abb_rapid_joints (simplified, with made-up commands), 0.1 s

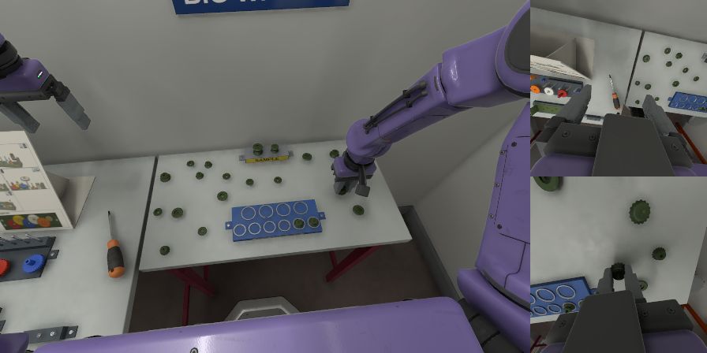R joints 139 7 0 114 -5 -28 13, 448 -269 44, 0 0 -100, 1 -100 0, 23. L joints 151 -4 -27 86 41 -83 -5, 522 385 292, 0 0 -100, 0 -100 0, 94. Torso joints 733. Base. Head -6 57. Camera 121 -8 636, 55 -5 -84, -10 -99 0
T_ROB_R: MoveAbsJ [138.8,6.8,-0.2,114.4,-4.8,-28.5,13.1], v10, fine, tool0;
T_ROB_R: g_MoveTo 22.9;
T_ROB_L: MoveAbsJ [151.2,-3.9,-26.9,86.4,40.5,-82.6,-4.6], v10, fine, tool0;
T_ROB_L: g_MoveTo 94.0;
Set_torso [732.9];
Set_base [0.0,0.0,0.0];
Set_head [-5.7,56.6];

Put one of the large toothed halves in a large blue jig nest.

T_ROB_R: MoveAbsJ [141.9,-0.3,5.8,118.6,-1.2,-27.6,18.9], v300, fine, tool0;
T_ROB_R: g_MoveTo 0.0;
T_ROB_L: MoveAbsJ [151.1,-3.9,-26.8,86.3,40.5,-82.7,-4.6], v10, fine, tool0;
Set_head [-5.8,56.6];
